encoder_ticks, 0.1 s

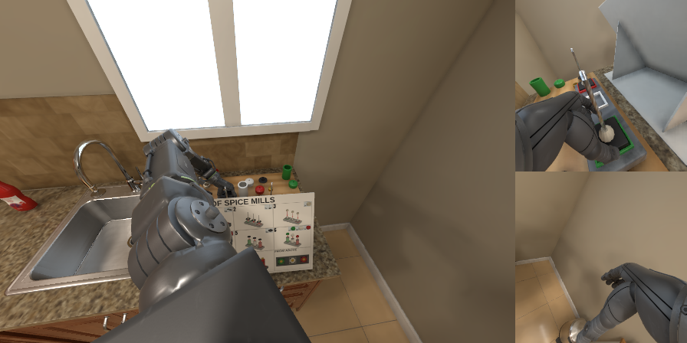R joints -9 133 43 118 112 -68 54, 430 -199 1472, 0 0 -100, 100 0 0, 81, tips 13 -10 103, 18 89 104, 3 90 105, -11 90 102, -24 88 86. L joints 39 86 -106 55 6 66 77, 244 567 987, -18 -40 -90, -90 44 -1, 38, tips 12 -5 105, 12 -73 105, 5 -37 62, -8 -34 55, -18 -34 49. Torso joints 941. Base. Head 58 42. Camera 97 73 1618, 39 63 -67, 85 -53 0
1948,3563,2539,3386,3318,1276,2666,81,13,-10,103,18,89,104,3,90,105,-11,90,102,-24,88,86,2490,3021,843,2673,2120,2802,2924,38,12,-5,105,12,-73,105,5,-37,62,-8,-34,55,-18,-34,49,941,0,0,2048,2709,2522

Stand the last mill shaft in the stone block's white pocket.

1949,3562,2539,3387,3318,1276,2666,81,13,-10,103,18,89,104,3,90,105,-11,90,102,-24,88,86,2545,3138,904,2807,2000,2783,3020,37,12,-5,105,12,-73,105,5,-37,62,-8,-34,55,-17,-33,49,941,0,0,2048,2708,2522
